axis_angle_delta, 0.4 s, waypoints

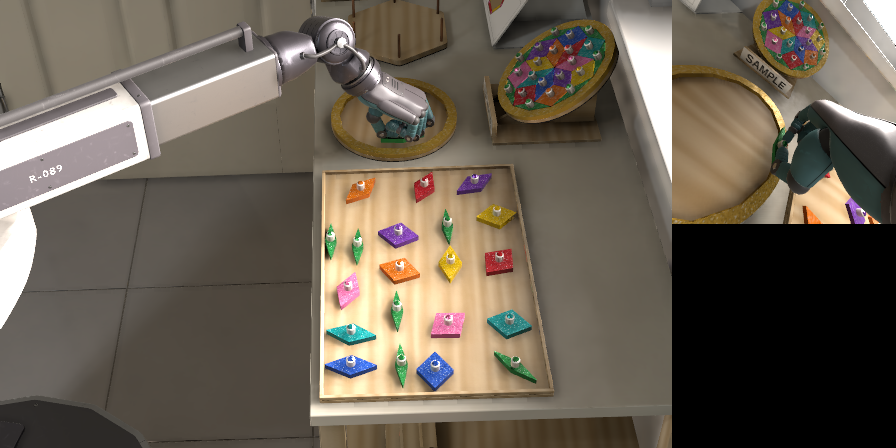R 621 502 29, 0 0 -100, 98 18 0, 0, tips 18 36 104, 20 58 104, 7 33 77, -8 29 70, -17 31 62. Camera 874 -870 1154, -19 70 -68, 97 22 -4

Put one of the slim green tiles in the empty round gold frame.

position: 0.0 -0.1 -1.4; rotation: 0.03 -0.34 0.94 0.6; gripper: 0.0; thumb: 0.0 0.2 -0.2; index: 0.0 -0.3 -0.2; middle: 0.0 0.0 0.0; ring: 0.0 0.0 0.0; little: 0.0 0.0 0.0
